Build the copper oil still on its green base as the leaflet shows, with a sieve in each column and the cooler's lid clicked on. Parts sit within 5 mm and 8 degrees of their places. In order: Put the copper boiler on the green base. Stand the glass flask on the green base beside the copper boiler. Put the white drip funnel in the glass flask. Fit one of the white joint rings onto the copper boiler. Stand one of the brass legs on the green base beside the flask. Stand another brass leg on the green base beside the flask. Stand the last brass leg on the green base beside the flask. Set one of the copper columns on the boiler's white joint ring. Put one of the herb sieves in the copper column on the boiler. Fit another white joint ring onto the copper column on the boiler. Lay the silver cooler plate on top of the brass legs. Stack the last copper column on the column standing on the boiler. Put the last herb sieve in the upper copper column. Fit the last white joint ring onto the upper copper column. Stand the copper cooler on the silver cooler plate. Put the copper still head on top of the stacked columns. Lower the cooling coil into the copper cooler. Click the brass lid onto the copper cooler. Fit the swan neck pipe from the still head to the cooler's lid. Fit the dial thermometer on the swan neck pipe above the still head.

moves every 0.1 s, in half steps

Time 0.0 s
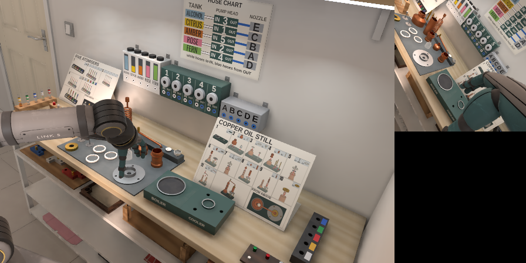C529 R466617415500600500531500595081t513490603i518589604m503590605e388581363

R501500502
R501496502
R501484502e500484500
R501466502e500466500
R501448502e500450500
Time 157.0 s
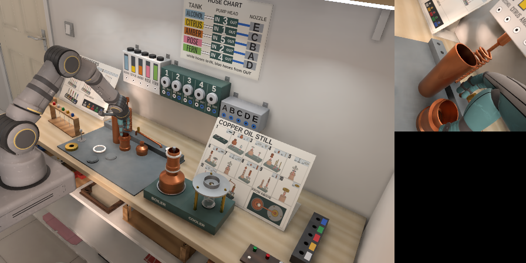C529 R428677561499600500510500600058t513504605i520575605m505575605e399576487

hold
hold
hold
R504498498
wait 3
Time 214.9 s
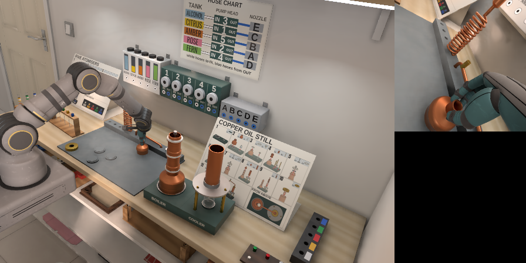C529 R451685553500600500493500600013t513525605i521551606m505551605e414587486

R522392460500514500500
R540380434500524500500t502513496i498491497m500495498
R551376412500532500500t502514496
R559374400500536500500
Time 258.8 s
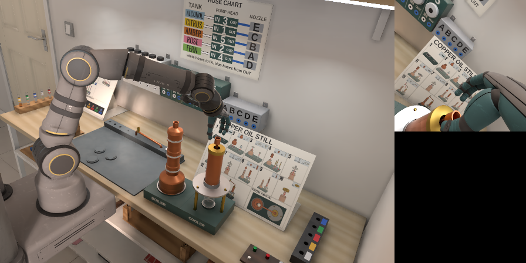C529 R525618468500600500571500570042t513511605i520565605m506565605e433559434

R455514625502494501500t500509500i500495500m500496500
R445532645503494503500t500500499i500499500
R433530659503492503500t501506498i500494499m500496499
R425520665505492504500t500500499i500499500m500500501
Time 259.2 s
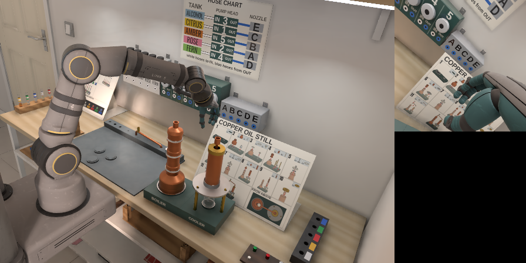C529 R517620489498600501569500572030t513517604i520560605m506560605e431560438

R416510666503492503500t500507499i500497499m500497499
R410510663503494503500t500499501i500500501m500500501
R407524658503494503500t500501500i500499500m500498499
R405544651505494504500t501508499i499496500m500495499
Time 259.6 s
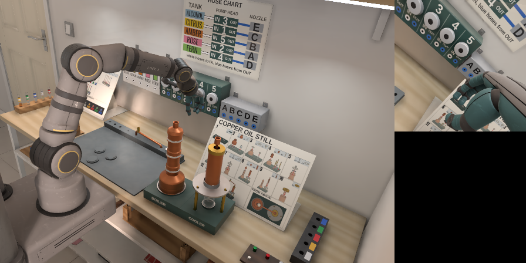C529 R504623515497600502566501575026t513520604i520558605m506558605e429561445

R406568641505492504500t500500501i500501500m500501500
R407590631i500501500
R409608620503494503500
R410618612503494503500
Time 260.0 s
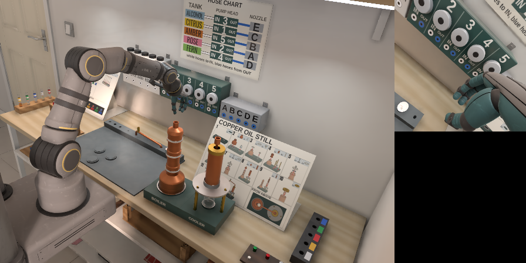C529 R489635536495600504564501577025t513521605i520558605m506558605e428566456

R408622605503494503500
R406624604503494503500
R402618603504494501500
R396612603504494501500
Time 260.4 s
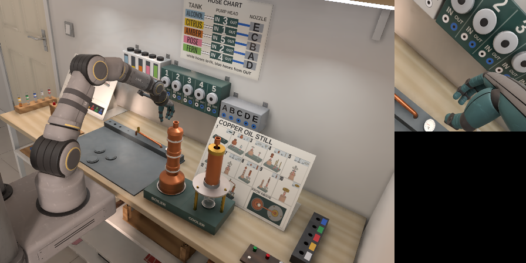C529 R474654553493600504561501579026t513521605i520558605m506559605e426575469

R392604602504494501500
R393596595503494503500
R413586575503496503500
R438576552503496503500
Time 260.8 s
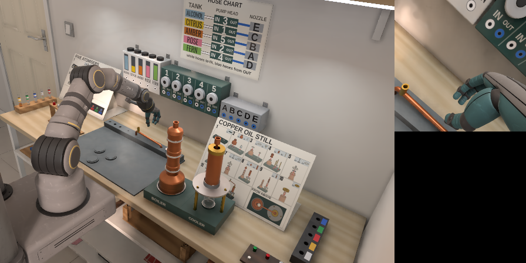C529 R458670569492600505559501581026t513521605i520558605m506559605e419588480

R468552528
hold
R495510503
hold
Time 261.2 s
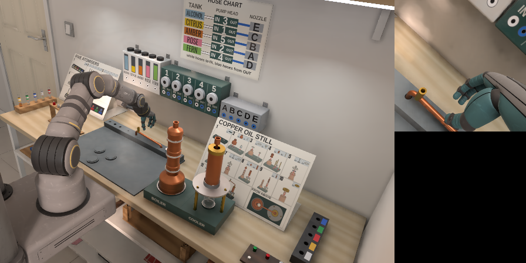C529 R453677573491599506558500582026t513521605i520558605m506559605e418593483

hold
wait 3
R504498498
hold
hold
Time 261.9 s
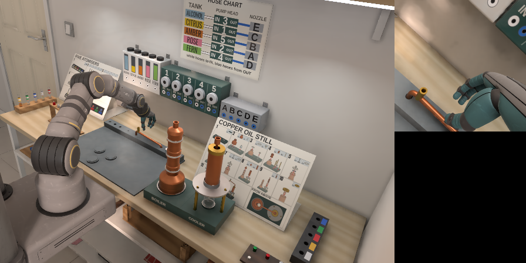C529 R453677573491599506558500582026t513521605i520558605m506559605e418593483

R503498497
hold
R501498498
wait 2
R501516498
R500534497
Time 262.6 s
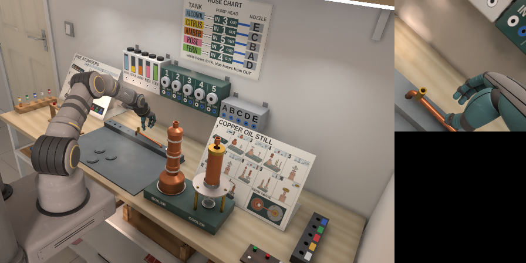C529 R453677572491599506558500582026t513521605i520558605m506559605e418593483

R500548497
R500554497
R501554498
R501550498500498500500
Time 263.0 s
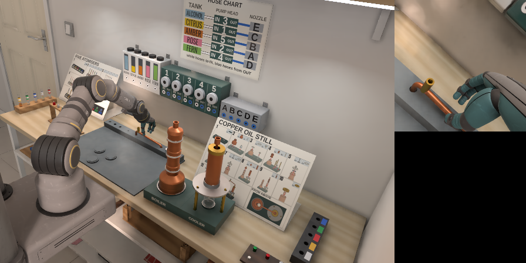C529 R453685572491599506558500582026t513521605i520558605m506559605e419597485

R501534498
hold
R501508498
hold
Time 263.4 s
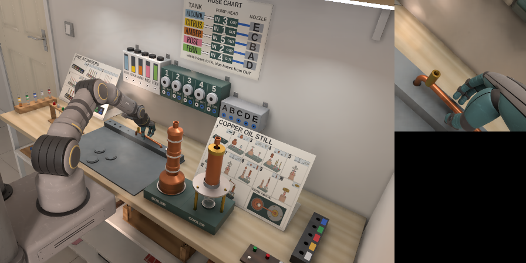C529 R453690572491599506557500582026t513521605i520558605m506559605e420600486

hold
hold
Rt500504499i500498500m500498500
Rt500506499i500496500m500496500
Rt500506500m500495500
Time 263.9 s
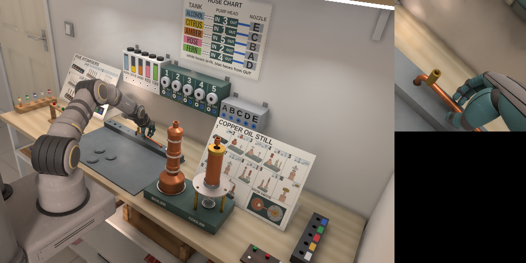C529 R453690572491599506557500582020t513524604i520556605m506556605e420600486

R501498498i500496500m500495500
Rt500503500i500496500m500495500
Rt500504500i500496500m500495500
Rt500504500i500496500m500495500
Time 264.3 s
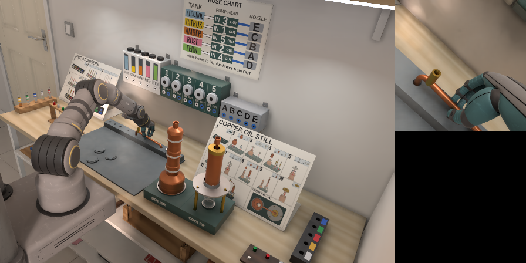C529 R453690572491599506557500582010t513528604i520551605m506550605e420600486

Rt500504500i500496500m500495500
Rt500499500i500496500m500495500
Ri500495500m500500499
Rt500505499i500499500m500498499
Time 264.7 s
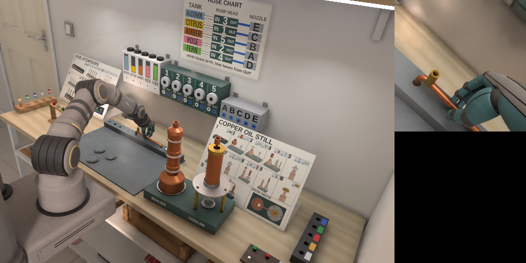C529 R453690572491599506557500582009t513527605i520548606m506548605e420600486

Rt501511497i499499499m499497498
Rt501515495i499497498m499495498
Rt501512496
Ri499495498m500494497
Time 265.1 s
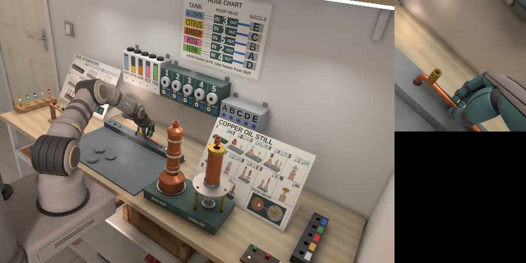C529 R453690572491599506557500582006t513531604i520549605m505549605e420600486

hold
hold
R501472498
R501446498
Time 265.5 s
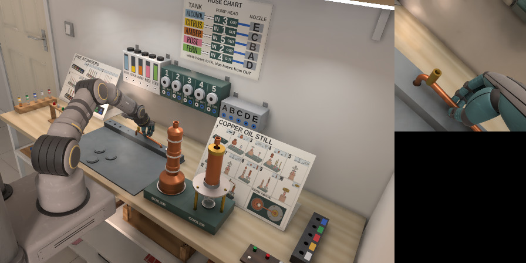C529 R453690572491599506557500582006t513531604i520549605m506548605e420600486

R503418497e485454484
R508398494
R523378480
R539360462
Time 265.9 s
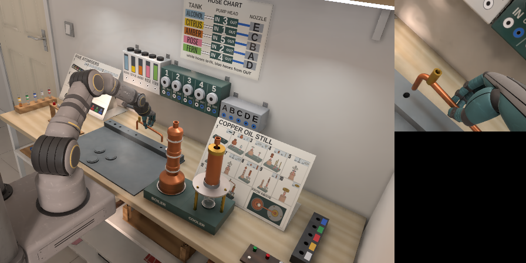C529 R455673571491599506557500582006t513531604i520549605m506548605e418591482

R554352444
R566350430
R573352423500498500500
R575352417
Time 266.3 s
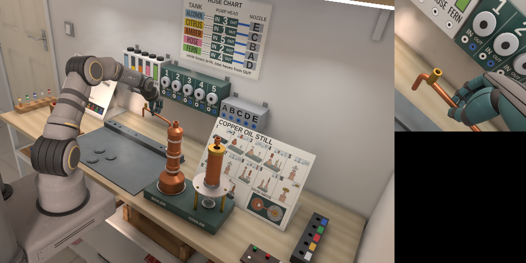C529 R465649560491599507557499582006t513531604i520549605m506548605e421576471

R575354411
R575358408
R574362403497498500500
R575366396
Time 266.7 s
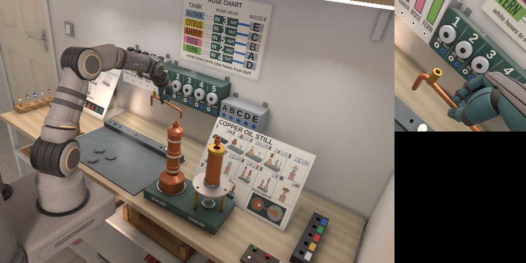C529 R476627546491599507556499583006t513531604i520549605m506548605e424566458

R577376387
R578390377500498500500
R582414364500496500500
R582440351
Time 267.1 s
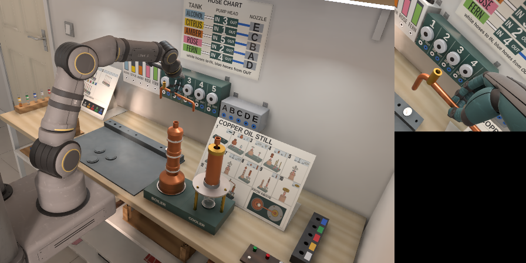C529 R488611527491599507555499584006t513531604i520549605m506548605e426561446

R577468342499496502500
R574486336
R567488332
R561482333500498500500
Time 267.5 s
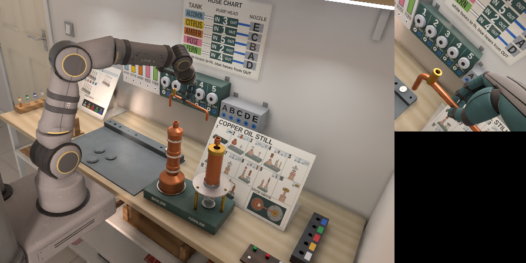C529 R500608501491599506554500584006t513531604i520549605m506548605e425558436

R550472342
R541468355500496500500
R531484386
R520506419
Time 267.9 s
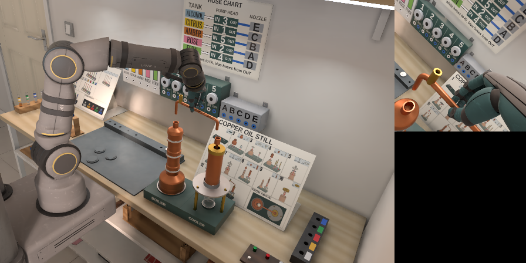C529 R506604479491599507552499585006t513530604i520549605m506548605e424557430

R511514454
R506512478
hold
Rt500510496m499495498
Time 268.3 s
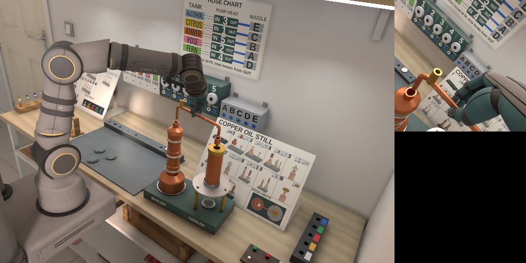C529 R507606475491599506552499585006t513530604i520549605m506548605e424557429

hold
hold
hold
hold
R500500503
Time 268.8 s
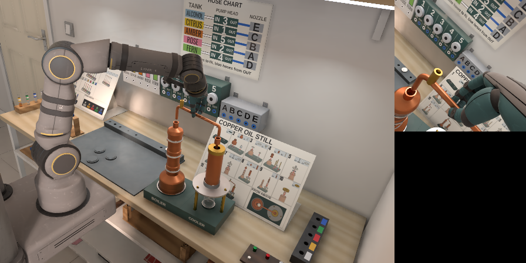C529 R507606475491599506552500585006t513530604i520549605m505548605e425557429

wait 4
R502502501
R502504501503498500500
R502506501504496498500
R500506500506496500500
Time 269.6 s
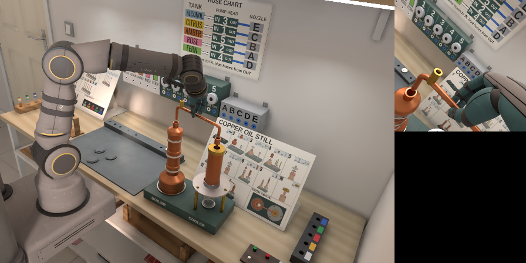C529 R507606476491599507551499586006t513530604i520549605m505548605e425557429

R500506500504496498500
R500508500
R502508501
R502508501
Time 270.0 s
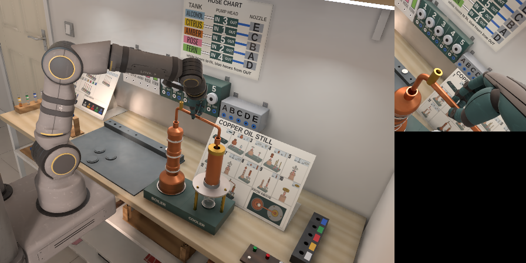C529 R507608476491599509550497587006t513530604i520549605m505548605e425557429

R502508501
Rt499510497
R500506500
R500506500
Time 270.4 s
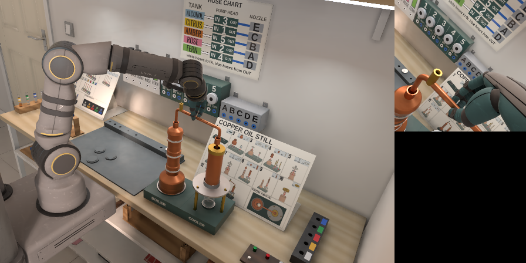C529 R507609476492599509550497587006t512530604i519549605m505548605e425557429

R500506500
R502506501
R502508501
R502510501
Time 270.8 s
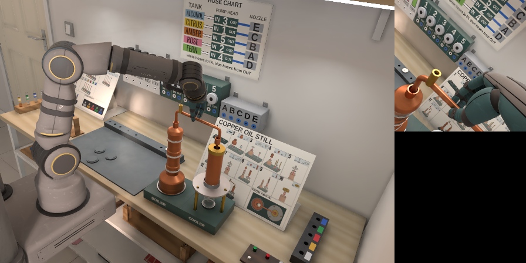C529 R507610476492599509550497587006t512530604i519549605m505548605e425557429

R500512500
R500512500
R500512500
R502512501
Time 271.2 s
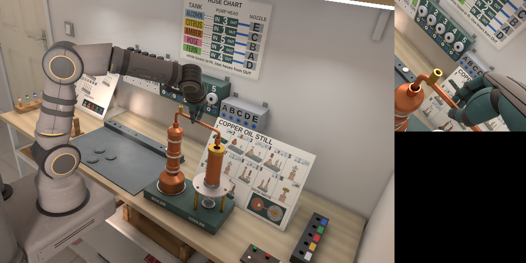C529 R507612476492599509550497587006t512530604i519549605m505548605e425557429

hold
hold
hold
hold
Rt500505499i500497499m500497499
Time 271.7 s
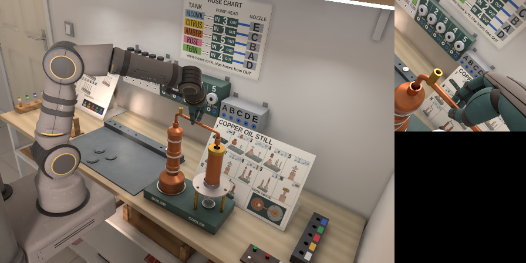C529 R507613476492599509550497587006t512530604i519549605m505548605e425557429

Rt500499500i500499500m500499500
Ri500501500m500501500
Rt500499500i500502500m500502500
Rt500499500i500503500m500503500
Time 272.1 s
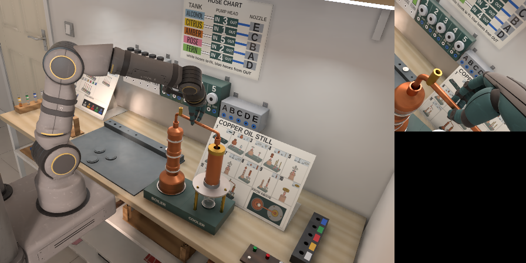C529 R507613476492599509550497587010t512528605i520550605m505550605e425557429

Rt500498500i500503500m500503500
Rt500493500i500507500m500507500
hold
Rm500505500
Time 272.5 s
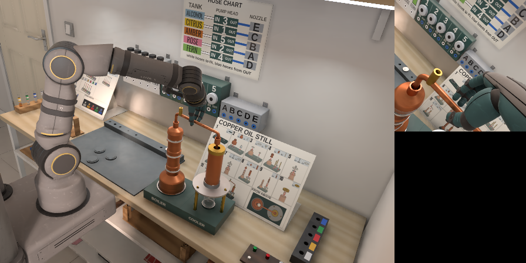C529 R507613476492599509550497587022t512522605i520557605m505556605e425557429

hold
hold
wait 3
R502472504t501495500i500505500m500505500
R505446512500498500500t501490500i500510500m500510500
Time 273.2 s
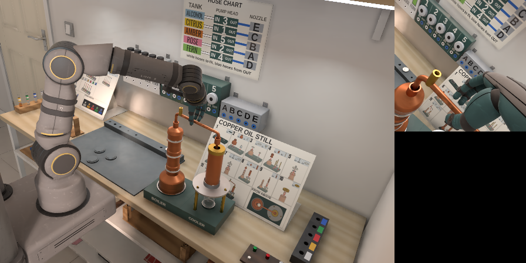C529 R507612476491599509550497587026t512521605i520558605m505558605e425557429

R508432533500494500500
R510438559498488499500
R503472593497484497500t500497500
R493510621497478495500
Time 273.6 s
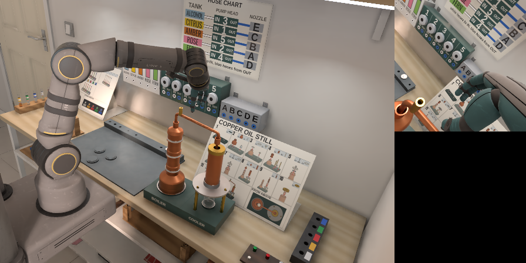C529 R508603483492599508546497589043t513512605i520567605m505567605e428558433

R480550639497476495500
R467578647497474495500
R457594646497472495500
R450602645498472493500e517528568
